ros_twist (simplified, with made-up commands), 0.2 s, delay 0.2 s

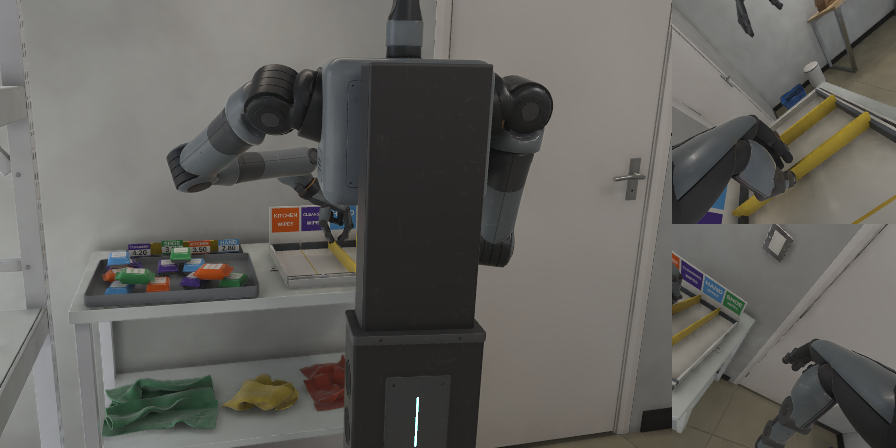R 425 -316 251, 0 0 -100, 100 0 0, 96, tips 17 -13 122, 29 106 123, 6 107 125, -18 107 121. L 540 57 77, 1 -7 -100, -13 99 -7, 10, tips 17 -33 123, 25 -60 124, 6 -60 124, -13 -42 58. Base. Camera -1057 232 511, 97 -10 -24, -10 -99 2

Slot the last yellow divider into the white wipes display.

right_twist: {linear: {x: 0.000, y: 0.000, z: 0.000}, angular: {x: 0.00, y: 0.00, z: 0.00}}
right_gripper: {position: 0.096}
right_thumb: {thumb_x: 0.000, thumb_y: 0.000, thumb_z: 0.000}
right_index: {index_x: 0.000, index_y: 0.000, index_z: 0.000}
right_middle: {middle_x: 0.000, middle_y: 0.000, middle_z: 0.000}
right_ring: {ring_x: 0.000, ring_y: 0.000, ring_z: 0.000}
left_twist: {linear: {x: -0.002, y: 0.260, z: 0.006}, angular: {x: 0.06, y: 0.02, z: 1.09}}
left_gripper: {position: 0.016}
left_thumb: {thumb_x: 0.000, thumb_y: 0.000, thumb_z: 0.000}
left_index: {index_x: 0.000, index_y: 0.000, index_z: 0.000}
left_middle: {middle_x: 0.000, middle_y: 0.000, middle_z: 0.000}
left_ring: {ring_x: 0.001, ring_y: 0.001, ring_z: 0.005}
cmd_vel: {linear: {x: 0.000, y: 0.000}, angular: {z: 0.00}}
